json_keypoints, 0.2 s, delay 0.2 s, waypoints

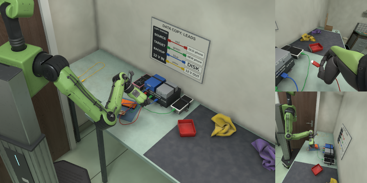R 406 -487 124, 37 -17 -91, -35 -93 3, 0, tips 17 38 107, 20 51 108, 7 45 63, -10 43 57. Base. Camera -791 -961 1305, 70 31 -65, 41 -91 1
{"arm": {"points": [361.0, -466.9, 233.7, 409.0, -477.5, 123.8, 402.0, -496.2, 124.3], "thumb": [16.9, 37.8, 106.6], "index": [19.6, 51.4, 108.5], "middle": [6.7, 45.3, 63.0], "ring": [-10.1, 43.3, 56.9]}, "base": [0.0, 0.0, 0.000]}

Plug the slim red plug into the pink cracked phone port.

{"arm": {"points": [361.7, -465.4, 233.9, 409.4, -476.1, 123.8, 402.1, -495.0, 124.4], "thumb": [19.2, 50.0, 99.5], "index": [21.5, 39.9, 100.4], "middle": [6.7, 44.8, 63.5], "ring": [-10.0, 42.6, 58.0]}, "base": [-11.4, -1.2, 0.222]}
